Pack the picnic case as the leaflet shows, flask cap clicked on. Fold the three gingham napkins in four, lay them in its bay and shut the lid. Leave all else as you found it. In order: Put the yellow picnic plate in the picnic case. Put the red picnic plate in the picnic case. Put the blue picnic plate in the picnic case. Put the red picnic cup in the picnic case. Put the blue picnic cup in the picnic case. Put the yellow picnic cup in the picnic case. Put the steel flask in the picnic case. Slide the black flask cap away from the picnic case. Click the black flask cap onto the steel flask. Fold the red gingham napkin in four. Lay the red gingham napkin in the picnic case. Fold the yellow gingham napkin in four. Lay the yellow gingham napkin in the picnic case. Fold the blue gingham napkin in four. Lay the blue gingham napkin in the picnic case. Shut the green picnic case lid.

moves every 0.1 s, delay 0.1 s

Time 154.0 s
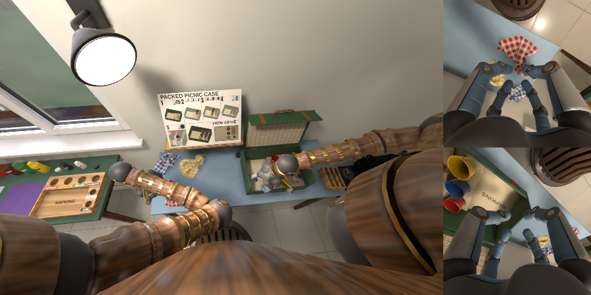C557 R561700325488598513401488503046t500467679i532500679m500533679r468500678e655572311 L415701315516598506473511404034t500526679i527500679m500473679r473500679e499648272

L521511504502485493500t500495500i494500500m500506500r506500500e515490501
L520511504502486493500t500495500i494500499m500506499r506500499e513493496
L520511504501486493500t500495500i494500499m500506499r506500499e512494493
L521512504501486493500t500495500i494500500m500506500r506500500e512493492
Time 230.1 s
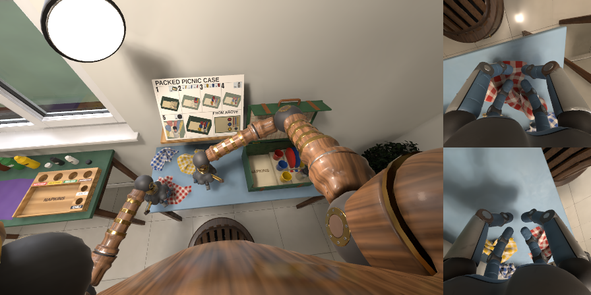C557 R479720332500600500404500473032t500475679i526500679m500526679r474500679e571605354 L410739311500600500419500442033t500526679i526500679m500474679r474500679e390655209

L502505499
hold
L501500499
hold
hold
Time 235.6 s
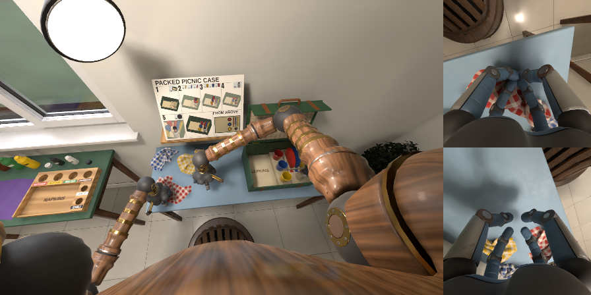C557 R478720332500600500404500472031t500475679i526500679m500526679r474500679e570605354 L411743311500600500419500442005t500513675i509503673m499489674r489498674e391655210

R490503498500495500500 L500489499500499500500
R487504497500494500500 L500486499
R485505497501493500500 L499485498500498500500
R481505497501491500500 L498483496500496500500
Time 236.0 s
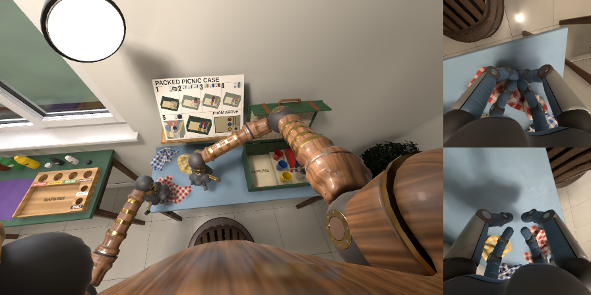C557 R474722332500600500406500465031t500475679i526500679m500526679r474500679e565606354 L410739311500600500419500441005t500513675i509503673m499489674r489498674e391655209

R479506497500490501500e475500500 L496481495500495501500
R479507497500490501500 L495481494500494501500
R479506497500490500500 L494482494500493500500
R478506496500490500500 L494482493500493500500
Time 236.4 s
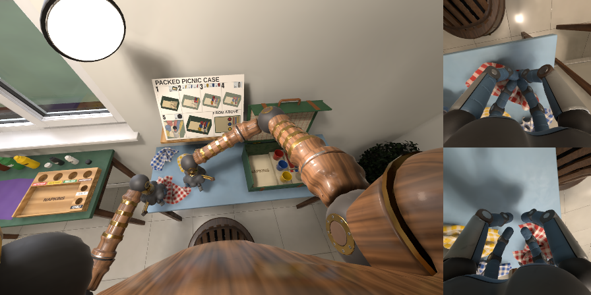C557 R464725330500600500413500450031t500475679i526500679m500526679r474500679e554606354 L408730308500600500425500434005t500513675i509503673m499489674r489499674e391654206

R479507496500490501500 L494482493500493500500
R481506497501491501500 L493484494500493500500
R484504497501493501500 L494486495500494500500
R487504497500494501500e483499496 L496488495500495500500e499498498
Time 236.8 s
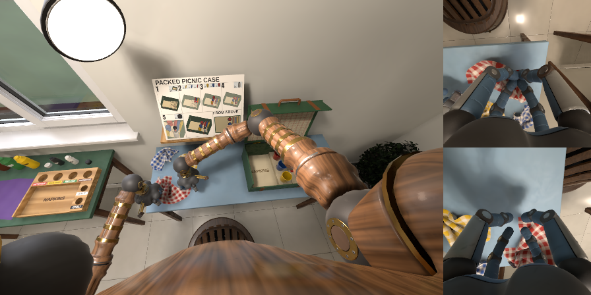C557 R454728330501600500421501438031t500475679i526500679m500526679r474500679e544608352 L405723306500600501432500426005t500513675i509503673m499489674r489499674e393654202

R490503497500495500500 L498490496500496500500
R492502498500496500500 L499493497499497500500
R495501499500497501500 L499495497
R498500499
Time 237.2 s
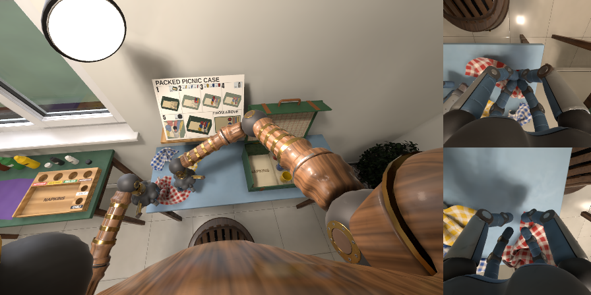C557 R450730329501600500426500433031t500475679i526500679m500526679r474500679e538608351 L404720305500600500436500423005t500513675i509503673m499489674r489499674e393653201

R500500499 L501498499
hold
hold
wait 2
R501500497500501500500t500501500i499500500m500499500r502500500
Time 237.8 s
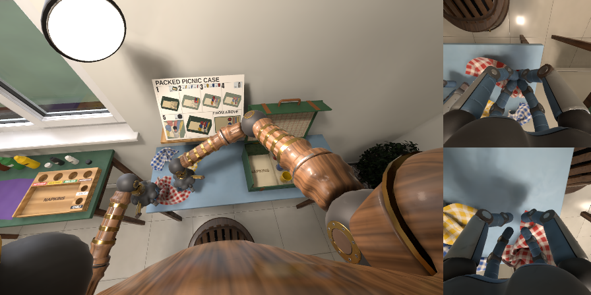C557 R449730329500600500427500432031t500475679i526500679m500526679r474500679e537608350 L403719305500600500436500423005t500513675i509503673m499489674r489499674e393653201

R500502495500503500500
R498504493500505500500
R497505491500506500500
R496507489501507500500
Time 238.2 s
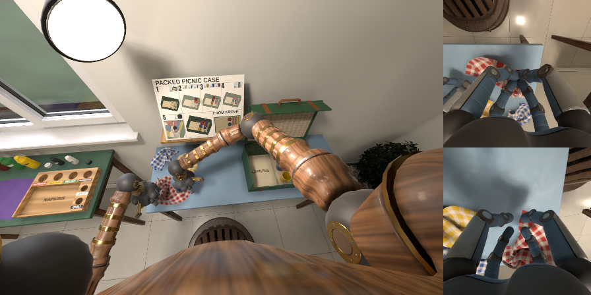C557 R448732327500600500423500436030t500475679i525500679m500525679r476500679e537610349 L403719305500600500436500423005t500513675i509503673m499489674r489499674e392653201

R496509487501508500500
R496510487500508500500
R497511489500508500500
R498513492500506501500
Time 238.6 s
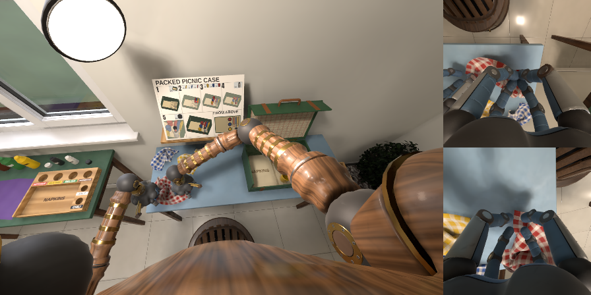C557 R446736322501600500416501446030t500476679i525500679m500525679r476500679e534614346 L403719305500600500436500423005t500513675i509503673m499489674r489499674e393653201

R500513495500504501500
R501510496500503500500e496505495
R500507497500502500500
R500504499
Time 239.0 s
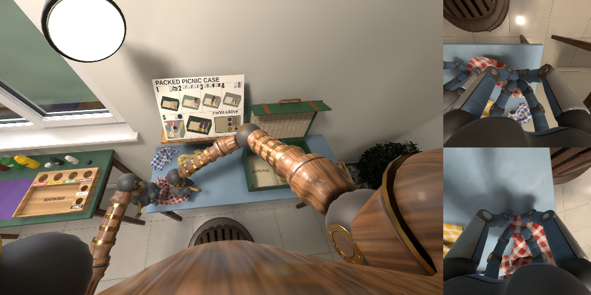C557 R445742320501600500413500451030t500476679i525500679m500525679r476500679e533619343 L403719305500600500436500423005t500513675i509503673m499489674r489499674e393653201

hold
hold
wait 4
R501500499
R501501499
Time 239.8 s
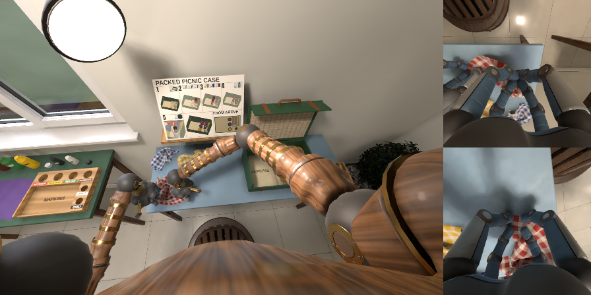C557 R445742320500600500412500452030t500476679i525500679m500525679r476500679e532619342 L403719305500600500436500423005t500513675i509503673m499489674r489499674e393653201

R501502499
R501502499
Rr499500500
Rt500501500i499500500m500499500r501500500
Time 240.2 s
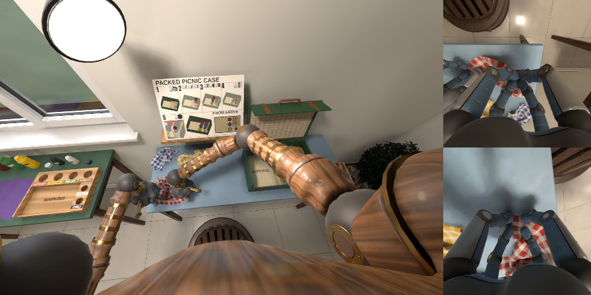C557 R445743320500600500412500452029t500476679i524500679m500524679r477500679e532620342 L403719305500600500436500423005t500513675i509503673m499489674r489499674e392653201

Rt500505498i494500497m500494497r506500497
Rt500504500i497500500m500497500r503500500
Rt500504498i494500497m500494497r506500497
R501501499t500511494i484500491m500484491r515500491
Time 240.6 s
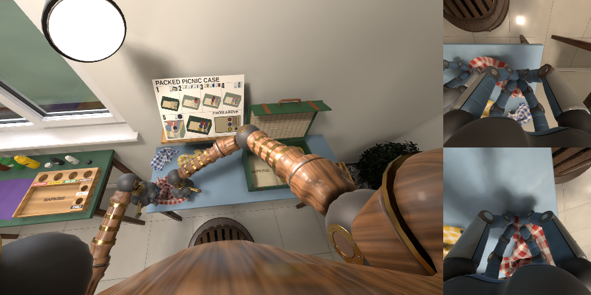C557 R445743320500600500412500452021t500479678i521500678m500521678r480500678e532620342 L403719305500600500436500423005t500513675i509503673m499489674r489499674e393653201

Rt500518489i474500484m500474484r525500484
R501501499t500514492i480500488m500480488r519500488
Rt500510494i485501491m500484490r515501491
R501502499t500508495i489500493m499486491r510503494
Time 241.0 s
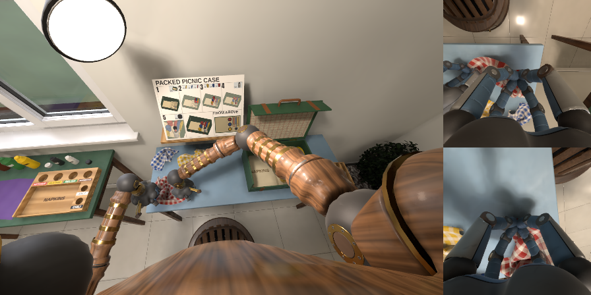C557 R445744320500600500412500452007t500486674i510500672m501513674r491497671e532620342 L403719305500600500436500423005t500513675i509503673m499489674r489499674e393653201

Rt500507496i491500495m499487493r509503495
Rt500506497i493499496m499488494r507503496
Ri494499497m499489494r506503497
R502502500t500505497i495499497m499490494
Rt500505498i496499498m499492495r504502498
Rt500508496i491499495m499487492r509502495
Rt500513492i484499489m499479486r517502489
Rt500519488i477499483m499472480r524502483
Rt500522484i472499478m499467474r528502478
R501501499t500522484
R501502499t500522484m498467474r528502478
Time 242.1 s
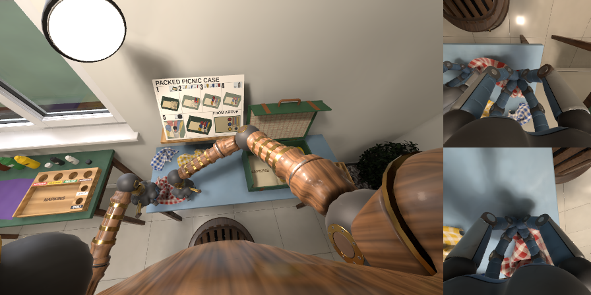C557 R445744320500600500412500452006t500487675i508501672m502513674r492498672e532620342 L403719305500600500436500423005t500513675i509503673m499489674r489499674e393653201

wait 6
R502499499500502500500 L501499500
R504496499500504500500 L500498500
R505492498500506500500 L500498500
R505487498500507501500 L501497501
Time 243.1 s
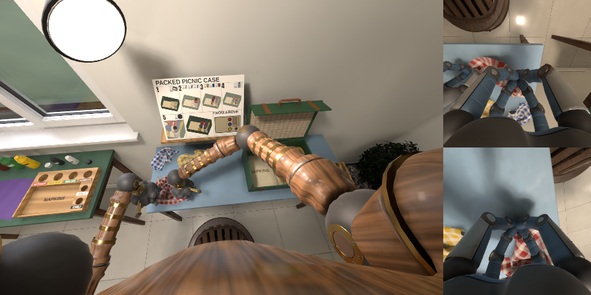C557 R446743320500600500411500455006t500487675i506500671m502513674r492498672e533620342 L403719305500600500436500423005t500513675i509503673m499489674r489499674e393653201

R506484498500510501500 L501496501
R507481498500512500500i476501480m498467474 L501496501
R508478497500514500500t500522484r528502477 L500496502
R507480498500512500500t500497504i509500509m498508505r488502507e508495506 L500497501
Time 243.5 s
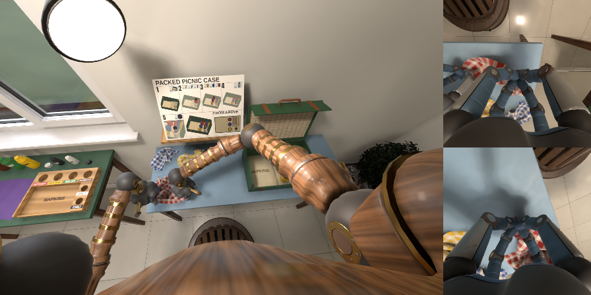C557 R448736319500600500405500468006t500487675i505500670m502512674r492498672e538619344 L403718306500600500436500423005t500513675i509503673m499489674r489499674e393654202

R504490499 L501498500
Rt500499503i508500507
Rt500504501i500500503
R501499499t500505500i496500501m500502500
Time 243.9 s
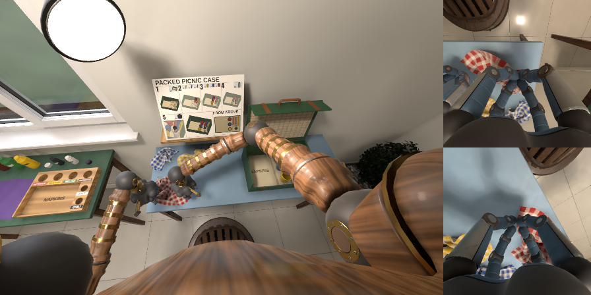C557 R450731319500600500402500479015t500484679i513500678m500519679r482500678e541618346 L403717306500600500436500423005t500513675i509503673m499489674r489499674e393654203

Rt500506500
Rt500506499i494500499
Rt500506498i495499498m500498499r502500499
Rt500505497i492499496m500494498r506500498
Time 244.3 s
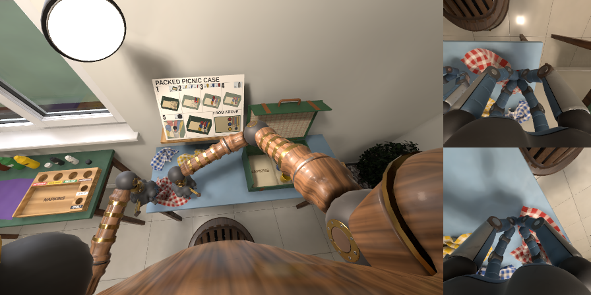C557 R450731319500600500402500478012t500489680i511501680m500521679r480500679e541618346 L403717306500600500436500423005t500513675i509503673m499489674r489499674e393654203

hold
Rt500504500i496497499m500497501r503500501
Rm500498501r502500501
Rt500496499i505498499m500497501
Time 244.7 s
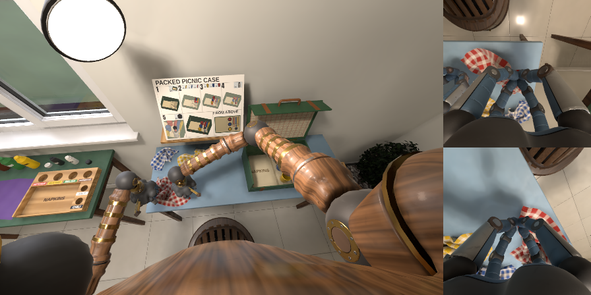C557 R450731319500600500402500478007t500491680i510503680m500517678r484500678e541618346 L403717306500600500436500423005t500513675i509503673m499489674r489499674e393654203

R500500498500501500500t500488499i510498498m500503500r496500500
R500500497500502500500t500484499i516498499m500509500r490500500
R499500496500504500500t500485499i515499500m500512500r488500500
R498501496500505500500t500492499m500509500
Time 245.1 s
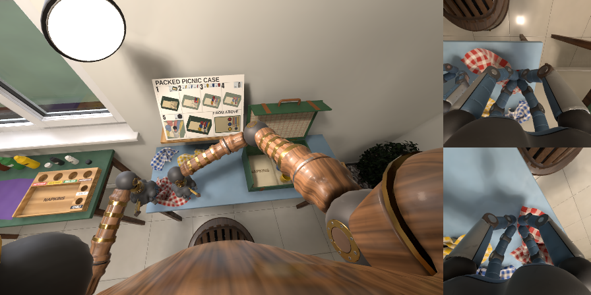C557 R449731318500600500402500480019t500480680i518501679m500519679r482500679e541618345 L403717306500600500436500423005t500513675i509503673m499489674r489499674e393654203

R497502495501506500500
R497502493501506500500
R496503492500507500500
R496503493500507500500
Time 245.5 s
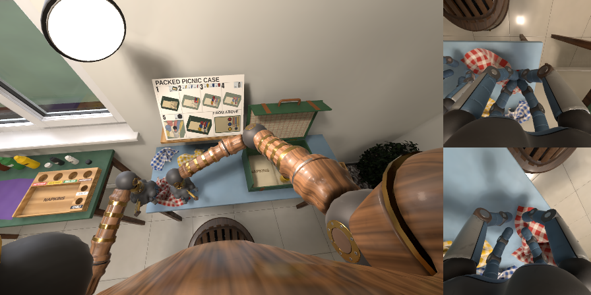C557 R448732316500600500401500487035t500472679i528500679m500527679r473500679e539620344 L403717306500600500436500423005t500513675i509503673m499489674r489499674e393654203

R497505494500507500500
R497507494500506500500
R498509495500505501500
R498511496500505501500
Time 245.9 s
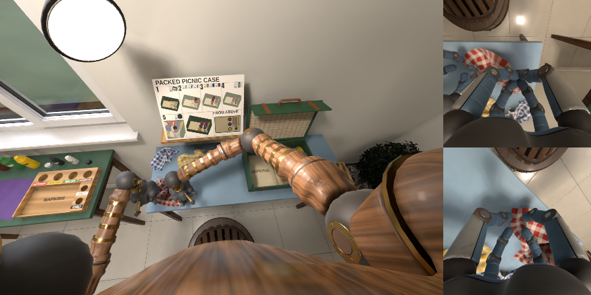C557 R446735313501600500400501499036t500472679i528500679m500528679r473500679e537624341 L403717306500600500436500423005t500513675i509503673m499489674r489499674e393654203

R499512497500504500500
R500511497e494504495
R500508499501501500500e496502497
R500506499e497502497
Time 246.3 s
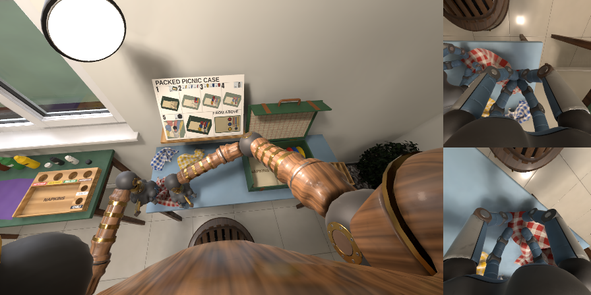C557 R445740312501600500400501505036t500472679i528500679m500528679r473500679e536627338 L403717306500600500436500423005t500513675i509503673m499489674r489499674e393654203

R501504499500501501500e499502498
R501501499
hold
hold
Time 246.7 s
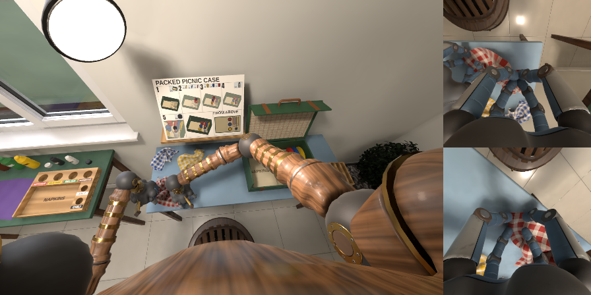C557 R445742312500600500400500506036t500472679i528500679m500528679r473500679e536628337 L403717306500600500436500423005t500513675i509503673m499489674r489499674e393654203

hold
R501500499
R501501499
R501502499
R501502499
